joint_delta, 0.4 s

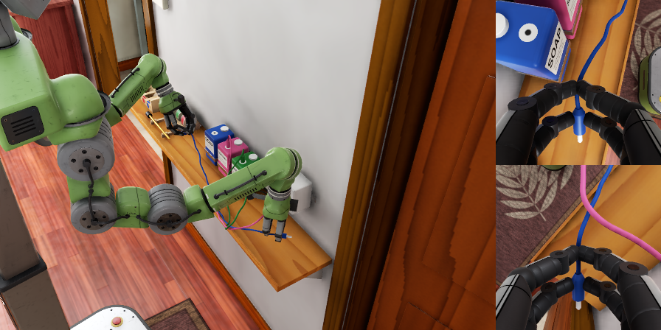R joints 25 -5 64 53 119 151 58, 480 -372 120, -3 5 -100, 82 58 1, 0, tips 19 -4 147, 18 5 147, -18 11 145, -18 -12 145. L joints 14 8 40 61 81 -134 48, 580 190 118, 15 -48 -86, -99 -8 -12, 0, tips 19 3 147, 18 -7 147, -18 -10 146, -18 13 145. Torso joints 745. Base. Camera -204 -1043 1140, 51 58 -63, 76 -65 1

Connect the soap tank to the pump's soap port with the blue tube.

R448470677373424578315500t500534474i500454460m500457467r500543468 L555485513489657596495500t500466474i500547459m500545465r500456467 B500500500
